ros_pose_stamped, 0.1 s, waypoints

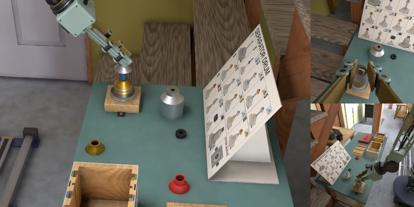R 657 477 176, 65 10 -76, 16 -99 1, 30. Camera 783 -827 971, -1 80 -60, 100 4 3
pose: {position: {x: 0.6565, y: 0.4771, z: 0.1763}, orientation: {x: -0.934, y: -0.077, z: -0.347, w: 0.025}}
gripper: {position: 0.0297}

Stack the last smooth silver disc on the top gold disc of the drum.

pose: {position: {x: 0.6554, y: 0.4769, z: 0.1496}, orientation: {x: -0.934, y: -0.077, z: -0.348, w: 0.026}}
gripper: {position: 0.0000}
